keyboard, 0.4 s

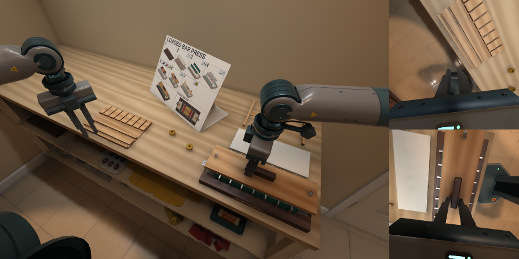R 176 481 301, 0 100 0, -46 0 -89, 28. L -359 438 419, 0 100 0, 80 0 60, 20. Base. Camera 562, 0 72 70, 100 0 0

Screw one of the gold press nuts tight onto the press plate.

R> r8 s1 z17
